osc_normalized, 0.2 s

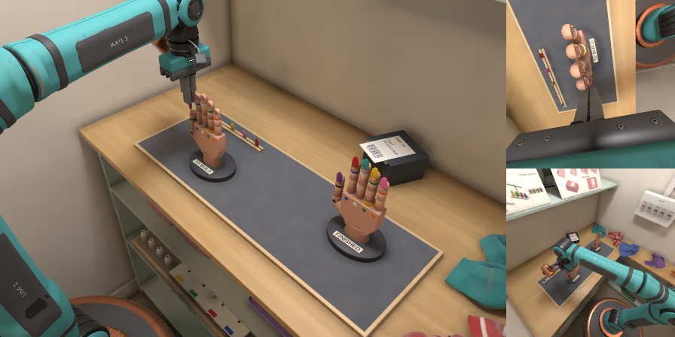R 484 244 1045, 0 0 -100, -95 -31 1, 1. Camera 225 -632 1604, 33 68 -66, 90 -44 0

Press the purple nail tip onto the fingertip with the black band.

[0.007, -0.004, -0.040, 0.000, 0.000, 0.000, 1.00]
